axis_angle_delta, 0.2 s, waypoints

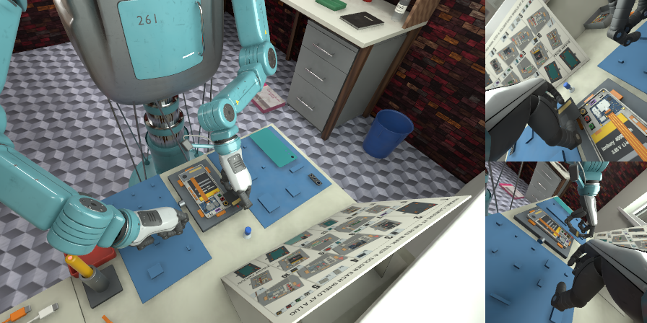R 489 -215 56, 0 0 -100, 9 100 0, 25, tips 16 19 106, 17 74 107, 7 44 74. L 482 -16 38, 4 0 -100, -100 -1 -4, 26, tips 17 -19 106, 16 -76 108, 6 -44 65. Base. Camera 761 -257 641, -47 42 -77, 58 81 9

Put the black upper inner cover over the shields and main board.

right position: 0.0 0.0 0.0; gripper: 2.5; thumb: 0.0 0.0 0.0; index: -0.1 0.0 0.0; middle: 0.0 0.0 0.0
left position: -1.3 -3.6 0.0; gripper: 1.1; thumb: 0.0 -0.3 -0.1; index: 0.1 0.3 -0.1; middle: 0.0 0.0 0.0
